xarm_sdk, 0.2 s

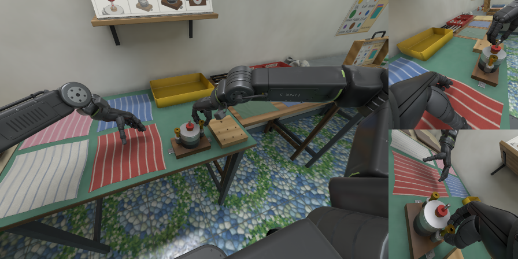R 485 -187 115, 6 -2 -100, 82 57 3, 15, tips 13 25 105, 20 52 105, 5 53 106, -9 36 48, -19 35 44. L 536 50 85, -52 -23 -83, -72 63 28, 81, tips 13 10 103, 18 -89 104, 3 -90 105, -11 -90 102, -24 -88 86. Base. Head -20 45. Camera 130 -29 466, 66 -24 -71, -34 -94 0
right.set_servo_cartesian([485.5, -186.5, 115.2, 178.0, 3.0, 124.7])
right.set_gripper_position(161)
right.move_thumb(12.6, 24.6, 104.6)
right.move_index(19.8, 52.3, 105.2)
right.move_middle(5.4, 52.6, 106.0)
right.move_ring(-8.9, 35.9, 47.6)
right.move_little(-18.7, 34.8, 43.8)
left.set_servo_cartesian([536.1, 50.3, 84.5, 161.5, -29.5, -122.0])
left.set_gripper_position(850)
left.move_thumb(12.6, 10.4, 103.3)
left.move_index(17.7, -89.1, 104.2)
left.move_middle(3.4, -89.6, 105.2)
left.move_ring(-10.5, -90.1, 102.1)
left.move_little(-23.7, -87.9, 85.7)
base.move(0.0, 0.0, 0.0)
head.move(-20.0, 44.9)

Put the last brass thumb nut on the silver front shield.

right.set_servo_cartesian([485.5, -186.7, 111.1, 178.1, 3.0, 124.6])
right.set_gripper_position(2)
right.move_thumb(13.1, 33.1, 102.4)
right.move_index(19.2, 47.8, 104.0)
right.move_middle(5.3, 47.7, 104.1)
right.move_ring(-8.6, 35.7, 47.6)
right.move_little(-17.9, 35.0, 43.6)
left.set_servo_cartesian([536.2, 50.3, 84.5, 161.5, -29.5, -122.0])
base.move(-0.2, 0.0, 0.0)
